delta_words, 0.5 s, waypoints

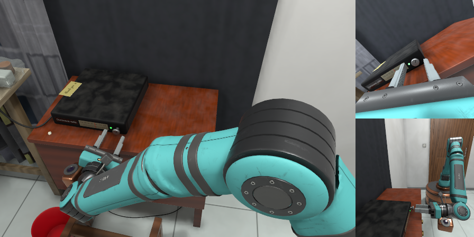R -200 652 590, 20 0 98, 92 34 -19, 46. Camera 1337, 0 69 72, 100 0 0

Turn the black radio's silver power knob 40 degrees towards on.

R left 16 up 20 near 84
